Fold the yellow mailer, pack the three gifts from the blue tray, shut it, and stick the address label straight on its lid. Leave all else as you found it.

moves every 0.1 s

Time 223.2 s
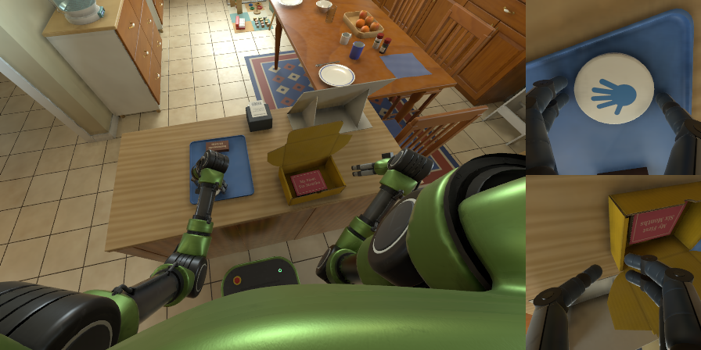C561 R594669350461584538409472469027t500477645i512522646m488522646e554657261 L443702346501600500402501522108t500562645i512438646m488437646e448654257 E488561

Lt500495500i500507501m500507501
Lt500494500i500507501m500507501
Lt500494500i500507501m500507501
Lt500494501
Lt500494500i500507500m500506500
Lt500499500m500506500
Li500507500m500506500
Li500507501m500507501
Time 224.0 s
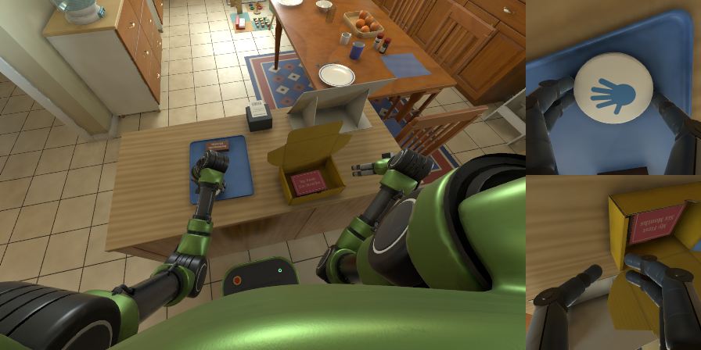C561 R594669350461584538409472469027t500478645i512522646m488522646e554657261 L443702346501600500402501522093t500556645i512446646m488445646e447654257 E488561

Li500507501m500507501
Li500502501m500507501
hold
hold
hold
Li500501500
Lt500498500m500501500
Lt500490501i500507501m500507501
Lt500482501i500514501m500514501
Lt500477499i500519500m500519500
Li500519500
Lt500478499i500520500m500520500
Lt500479499
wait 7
L499497498
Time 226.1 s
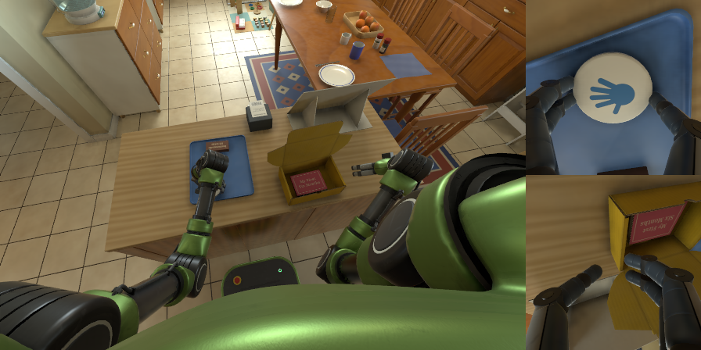C561 R594669350461584538409472469027t500478645i512522646m488522646e554657261 L443701346501600500402501522088t500552645i512447646m488448646e448654257 E488561

L499487498
L499477499
L499470499
L509471497500504500500
L526477494500511500500
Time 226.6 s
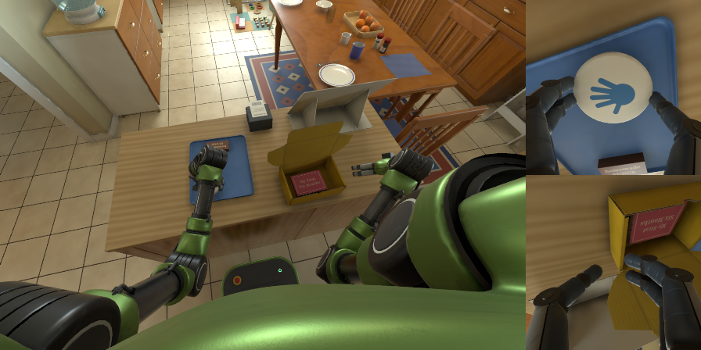C561 R594669350461584538409472469027t500478645i512522646m488522646e554657261 L443693345500600500403500523088t500552645i512447646m488448647e448654257 E488561

L542483491500518500500
L550486489500521500500
L552487488500522500500
L552487488500522500500
L551487488500522500500
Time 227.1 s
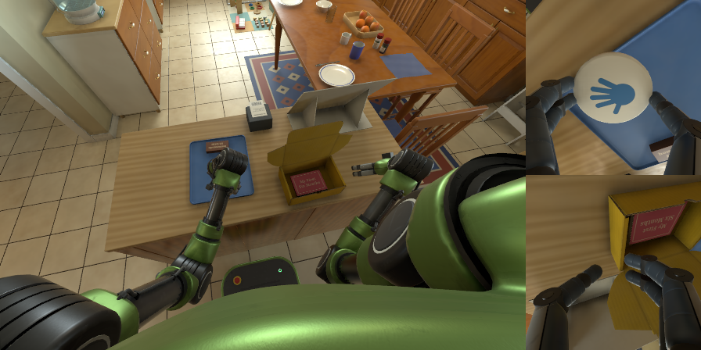C561 R594669350461584538409472469027t500478645i512522646m488522646e554657261 L464687341499600500414500550088t500552645i512447646m488448647e451654254 E488561

L551487488500522499500
L551486488500522499500
L552486488500522499500
L552486488500523499500
L551486488500523499500
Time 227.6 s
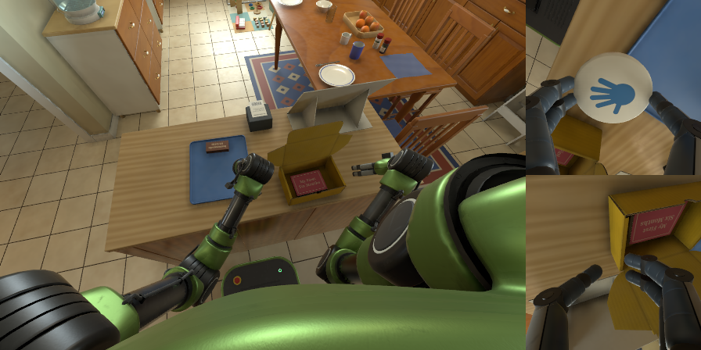C561 R594669350461584538409472469027t500478645i512522646m488522646e554657261 L487681337500600500435500576088t500552645i512447646m488448647e456654254 E488561

L550486491500522499500
L550487495500522499500
L550490501500522500500
L551493507500522500500
L551495512500522499500
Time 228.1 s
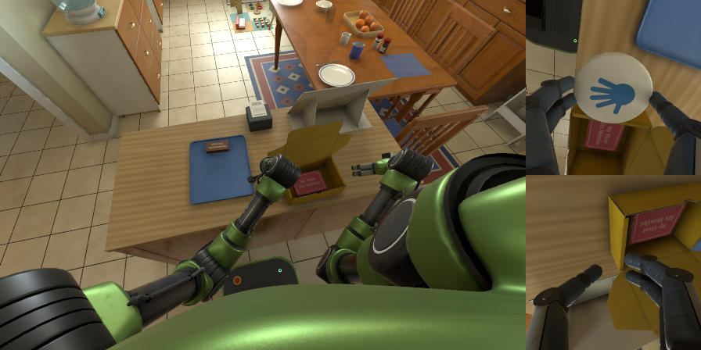C561 R594669350461584538409472469027t500477645i512522646m488522646e554657261 L509676336499600500464500593088t500552645i512447646m488448647e464652258 E488561

L550497515500522499500
L550497517500522499500
L550498518500522499500
L550497519500522499500
L550498519501522499500
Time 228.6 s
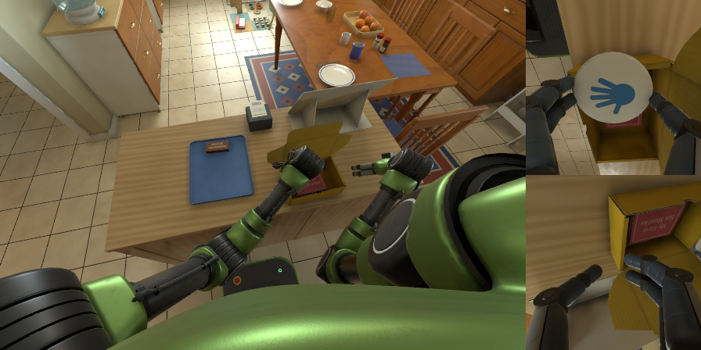C561 R594669350461584538409472469027t500477645i512522646m488522646e554657261 L531676344499600499497501600088t500552645i512447646m488448647e475645267 E488561

L550498519501522499500
L550498518501522499500
L541497515500518499500
L524498508500511499500
L508498503
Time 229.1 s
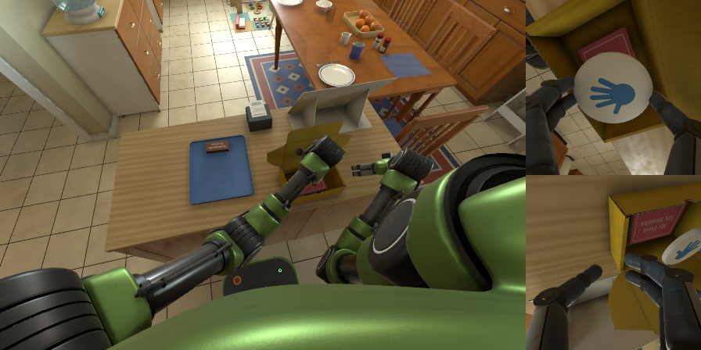C561 R593669349461584538409472469027t500477645i512522646m488522646e554657261 L550675352499600499526501597088t500552645i512447646m488448647e486637275 E488561

L500499500501501499500
hold
hold
L500511499
L500524498
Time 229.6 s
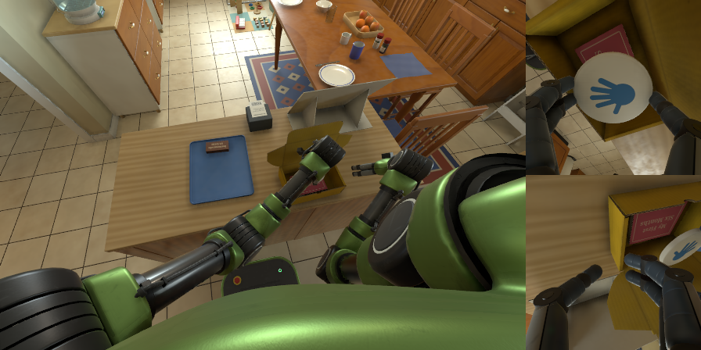C561 R594669350461584538409472469027t500477645i512522646m488522646e554657261 L551676352500600500527500596088t500552645i512447646m488448647e486637275 E488561

L500535498
L499537498
L499536499
L499534499
L499528499
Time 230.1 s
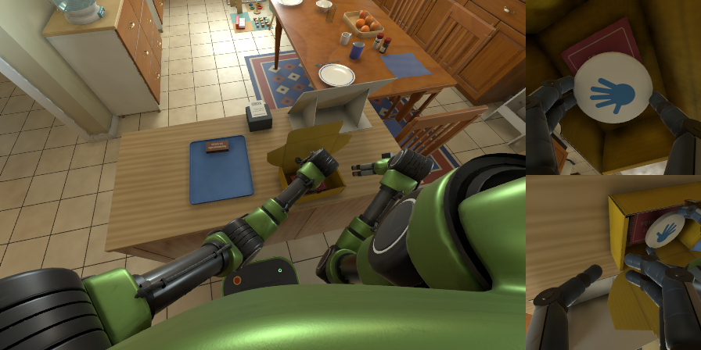C561 R594669350461584538409472469027t500478645i512522646m488522646e554657261 L551692352500600500527500596088t500552645i512447646m488448647e485638274 E488561

L499521499
L499511499
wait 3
L499500499t500489500i500510500m500509500
Lt500499500i500500501m500500501
Lt500501500i500498500m500498500
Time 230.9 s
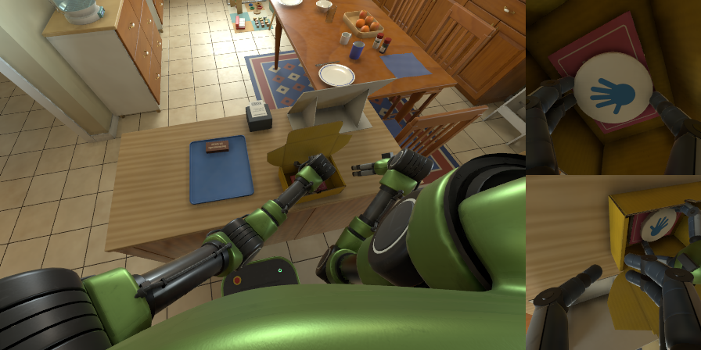C561 R594669350461584538409472469027t500478645i512522646m488522646e554657261 L551698352500600500527500596089t500553645i512446646m488447647e485638274 E488561

Lt500502500i500497500m500497500
Lt500503500i500497500m500497500
L500500498t500507500i500493500m500494500
Li500493500m500496500
Li500494500
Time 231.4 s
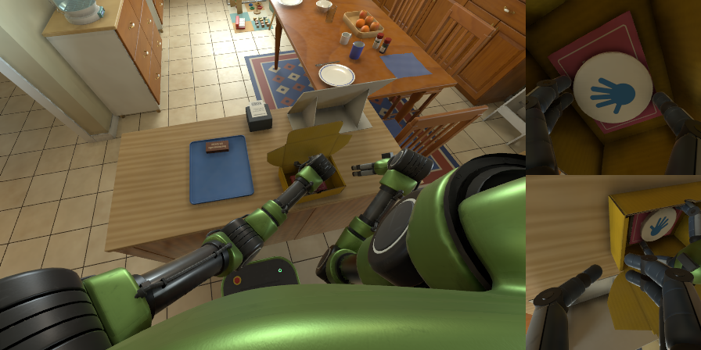C561 R594669350461584538409472469027t500477645i512522646m488522646e554657261 L551698352500600500527500596102t500560645i512440647m488441647e485638274 E488561

L499500499t500501501i500496500
hold
Lt500499500i500501500
Lt500499500i500501500m500501500
L499492499t500495501i500504501m500503501
L499480499t500491501i500507501m500506501
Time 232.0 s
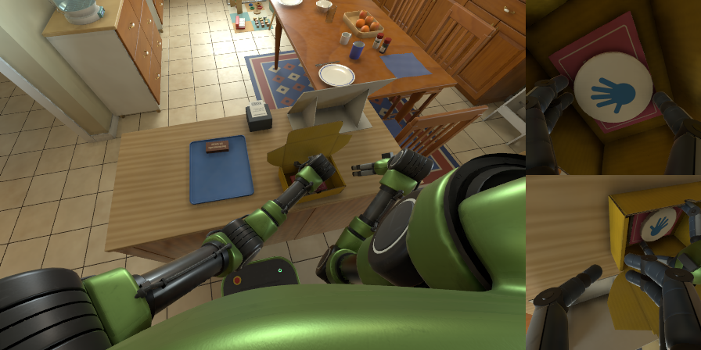C561 R594669350461584538409472469027t500477645i512522646m488522646e554657261 L551697352500600500527500596100t500558646i512439647m488443647e485638274 E488561

L500468499
L499463499t500504499i500500499m500497499
L499461499i500498499
L499461499m500495499
L488466494500499501500
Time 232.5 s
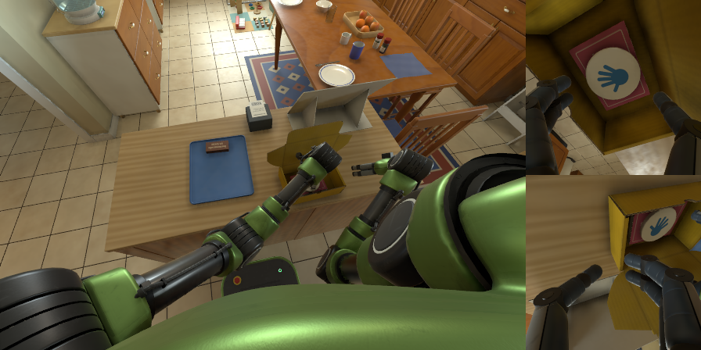C561 R594669350461584538409472468027t500477645i512522646m488522646e554657261 L551681352500600500527500596102t500560646i512441647m488441647e485638274 E488561

L469475485500497502500
L450484477500496503500
L440488473500495504500
L437489472500494504500
L437490472500494504500
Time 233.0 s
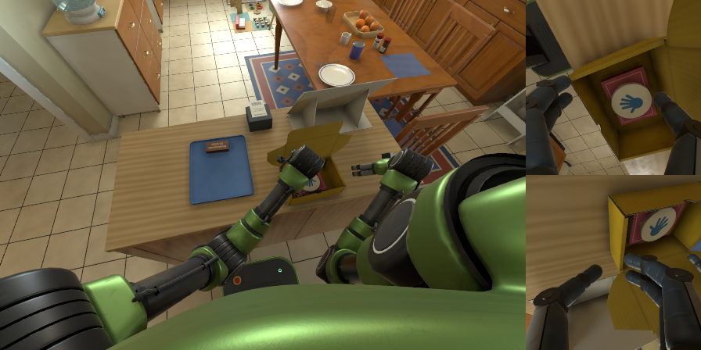C561 R594669350461584538409472468027t500478645i512522646m488522646e554657261 L529674342496600501520500598102t500560645i512441647m488441647e474646266 E488561

L437491475499494505500
L436493480499494505500
L434496489500494505500
L433501500500494505500
L434505511500494505500
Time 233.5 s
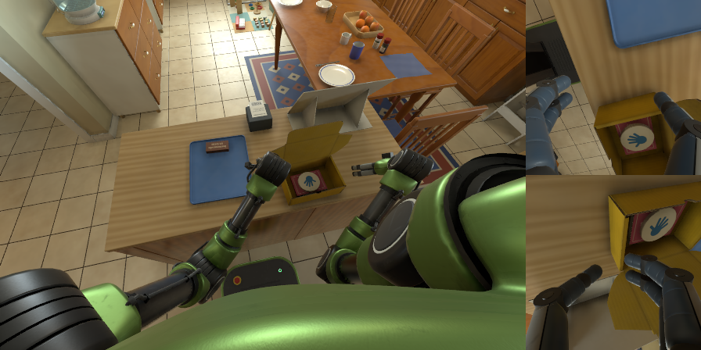C561 R594669350461584538409472468027t500478645i512522646m488522646e554657261 L501672337490599500511501599102t500560645i512441647m488441647e460653256 E488561

L437509521500494505500
L442510530500494505500
L446511537500494504500
L451509544501494504500
L456508550501494504500
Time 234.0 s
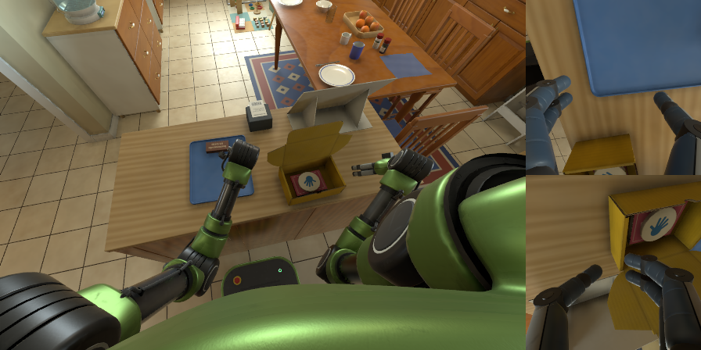C561 R594669350461584538409472468027t500477645i512522646m488522646e554657261 L477677352484599498502502600102t500560645i512441647m488441647e455653259 E488561

L460507554501495504500
L462507556501495504500
L463507556501495504500
L464507556501494504500
L464507556502494504500
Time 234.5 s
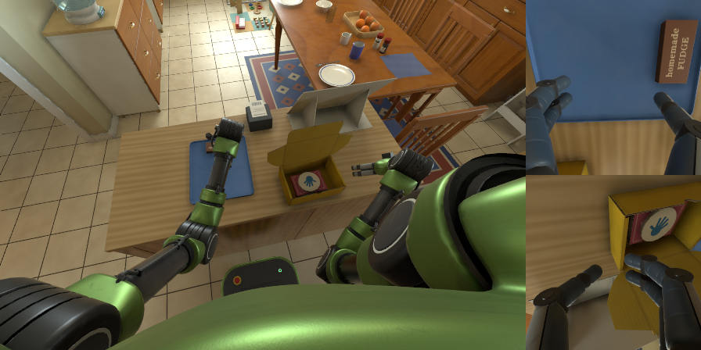C561 R594669349461584538409472469027t500477645i512522646m488522646e554657261 L460680376479598496493502600102t500560645i512441647m488441647e455646277 E488561

L464506557502495504500
L464506557502495504500
L465506557501495504500
L471505546501496504500
L483502527
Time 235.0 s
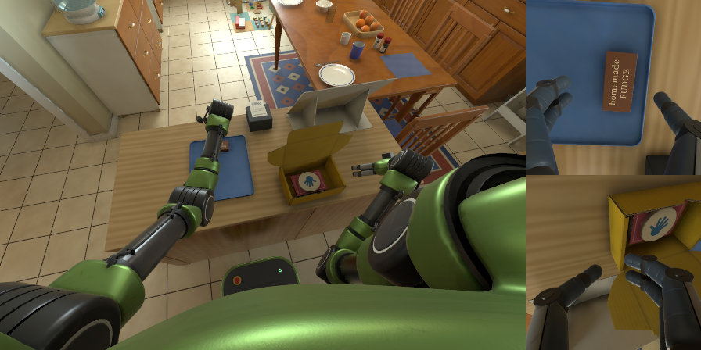C561 R594669349461584538409472469027t500478645i512522646m488522646e554657260 L445684399473596494486502599102t500560645i512441647m488441647e452632297 E488561

L493500510502499501500
hold
hold
hold
hold
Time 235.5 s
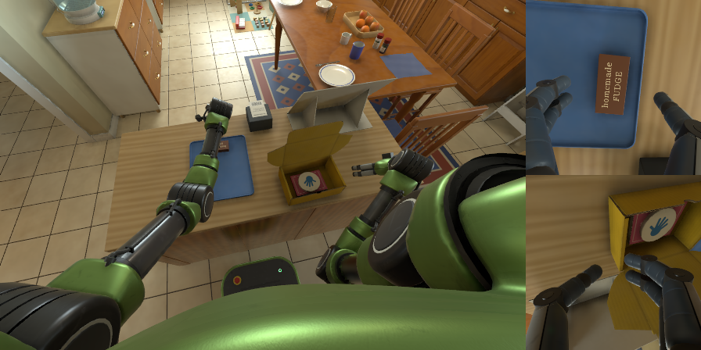C561 R594669349461584538409472469027t500478645i512522646m488522646e554657261 L444683401473596496485500599102t500560645i512441647m488441647e452630300 E488561

hold
L501500500
hold
hold
hold
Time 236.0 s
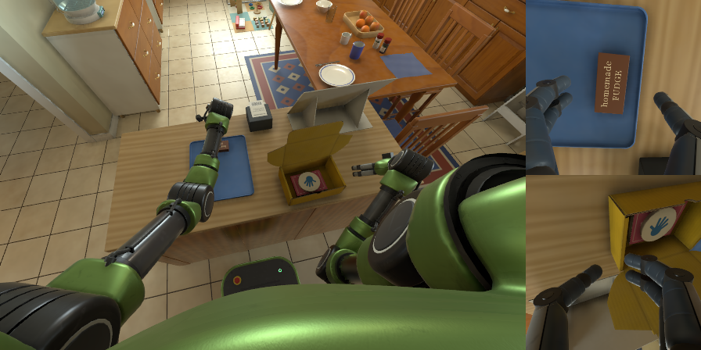C561 R594669349461584538409472469027t500477645i512522646m488522646e554657261 L445684401473596496485500599102t500560645i512441647m488441647e452630300 E488561

L499515498t500496500i500504500m500504500
L498531497500501500500t500488500i500512500m500512500
L498539497t500488500i500512500m500512500
L498536498t500499500i500501500m500501500
L499528498t500492500i500507500m500506500
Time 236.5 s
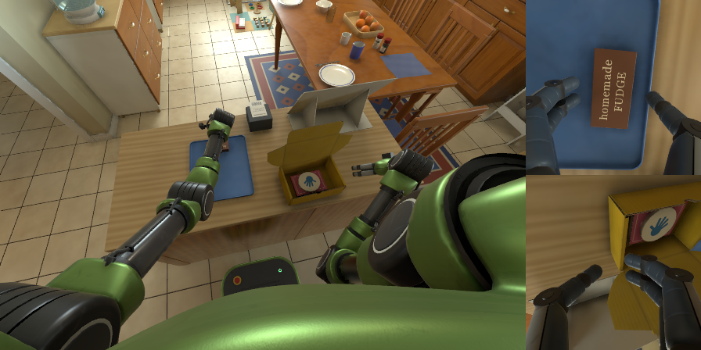C561 R594669349461584538409472469027t500478645i512522646m488522646e554657261 L444697401472596496486500599084t500551646i512450647m488450647e452629300 E488561

L500522498t500496500i500504500m500504500
L500513498t500492500i500506500m500506500
Lt500483498i500514499m500514499
Lt500501500i500501500m500502500
Lt500505500
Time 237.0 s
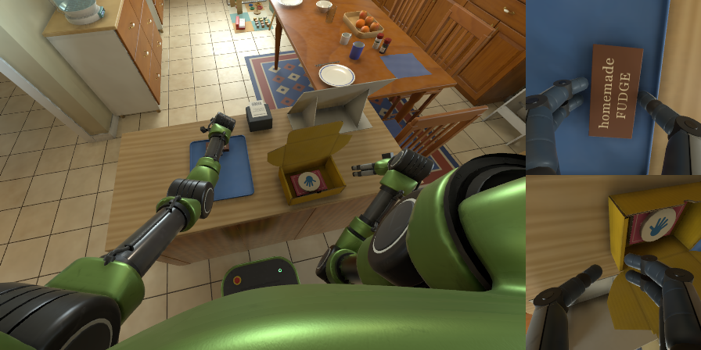C561 R594669350461584538409472468027t500477645i512522646m488522646e554657261 L444701401473596496486501599065t500540645i512460646m488455646e452628302 E488561

L499502500t500509501m500501501
hold
Lt500495500i500505500m500506501
L499502498501500500500t500496500i500505500m500506501
Lt500495500i500505500
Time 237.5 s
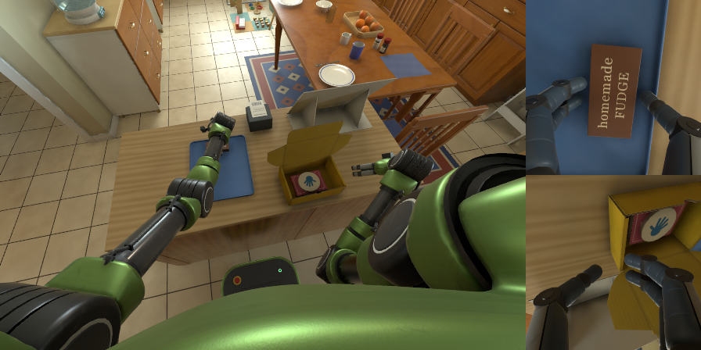C561 R594669350461584538409472468027t500478645i512522646m488522646e554657261 L444700401473596495486501599067t500542646i512460647m488454646e452628302 E488561

Lt500495500i500505500
Lt500495500i500505500
Lt500495500i500505500
Lt500495500i500505500m500501500
Lt500495500i500501500
Lt500499500i500501500
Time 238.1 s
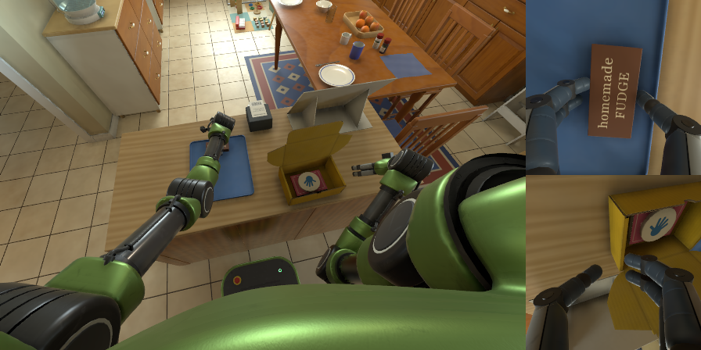C561 R594669350461584538409472468027t500477645i512522646m488522646e554657261 L444701401473596495486501599058t500534646i512465647m488453646e452628302 E488561

Lt500492498i500507499m500508500
Lt500485496i500514498m500515500
Lt500481494i500517496m500519499
Lt500483495i500518496
Lt500484496i500522495m500518499
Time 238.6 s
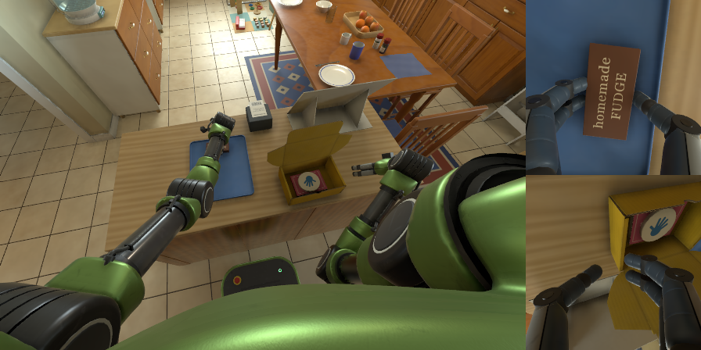C561 R594669350461584538409472468027t500477645i512522646m488522646e554657261 L444701401473596495486501599050t500529644i512463647m488461646e452628302 E488561

Lt500484496i500525494m500512499
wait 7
L499500500
L499492500
L499481500
L499472499
L502469494t500483496m500508500
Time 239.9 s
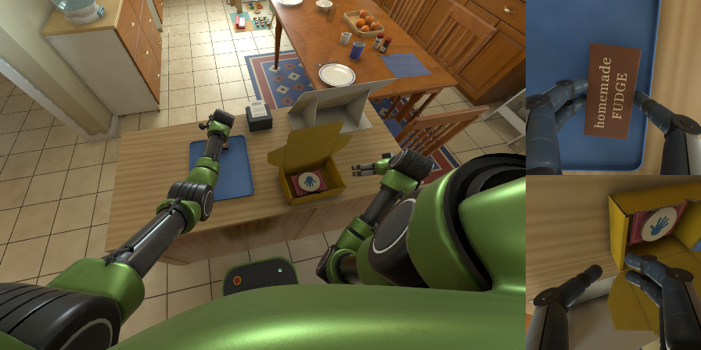C561 R594669349461584537409472469027t500477645i512522646m488522646e554657260 L444695400473596496486500599049t500530644i512464646m488463646e452630300 E488561

L513474479500502500500
L526481463500504500500
L536486451500505500500
L539487446500505500500
L539488445499505500500
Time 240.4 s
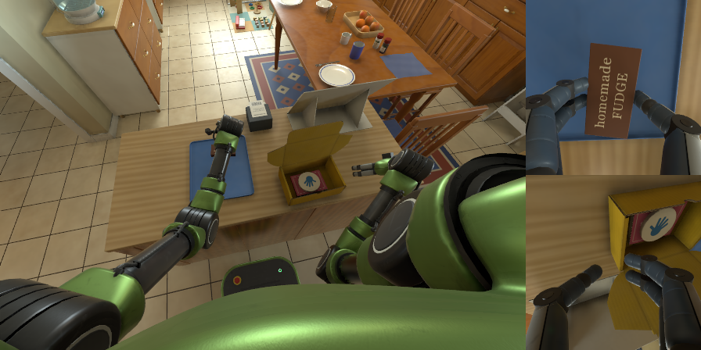C561 R594669349461584538409472469027t500477645i512522646m488522646e554657261 L457687384473596499492499600049t500530645i512464647m488463646e455641285 E488561

L539488445499505500500
L539488445499505500500
L540488445499506500500
L540488445499506500500
L540488446499505500500
